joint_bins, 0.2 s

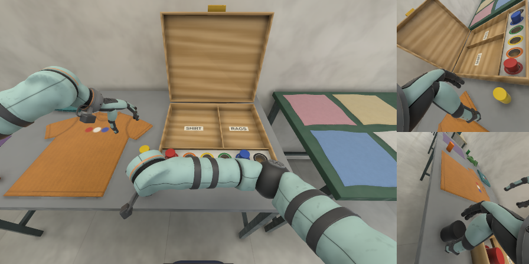R joints 73 7 -63 102 65 -100 79, 383 178 56, 0 0 -100, 65 76 0, 66, tips 13 0 104, 17 78 105, 4 79 105. L joints 63 75 -38 107 104 -76 32, 549 246 162, 0 0 -100, -82 58 0, 66, tips 13 0 105, 17 -79 106, 3 -79 106. Torso joints 187. Base. Head 0 35. Camera 184 2 506, 69 0 -73, 0 -100 0

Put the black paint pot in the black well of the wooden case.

126 128 126 127 125 131 126 208 128 128 128 128 128 128 128 128 128 128 128 128 128 128 128 128 210 128 128 128 128 128 128 128 128 128 128 128 128 128 128 128
